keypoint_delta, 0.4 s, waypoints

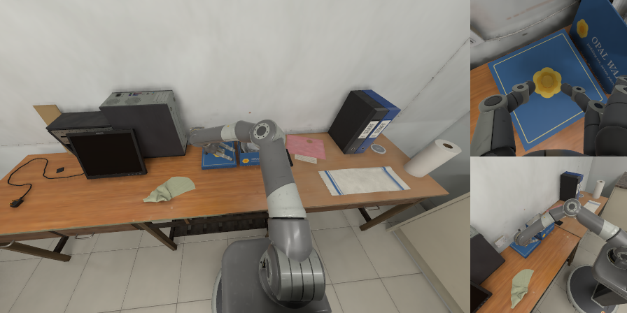R -124 765 753, 23 84 49, 91 0 -42, 49, tips 0 -38 176, 30 123 158, 0 34 178, -30 126 156. Base. Head -5 48. Camera 1601, 0 74 67, 100 0 0

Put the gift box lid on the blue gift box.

R506530514536500483464500517t500518500i500501499m500486500r500500500 B501500500
